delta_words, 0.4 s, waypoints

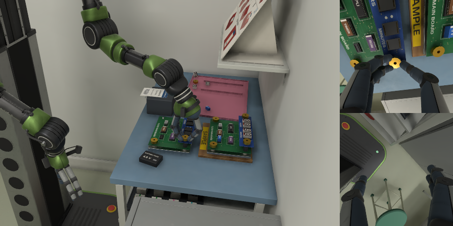R -332 781 814, 23 96 -17, 59 -28 -75, 126, tips 0 -75 146, 12 74 147, -12 74 147. L 64 635 913, 0 100 0, 91 0 -42, 13, tips 0 15 144, 12 -17 146, -12 -12 146. Base. Camera 1503, 1 51 86, 100 -2 0

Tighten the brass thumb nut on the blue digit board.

R right 0i500500500m500500500 L up 1 away 1 cw 6 close 13t500471483i500528485m500519490 B500500500
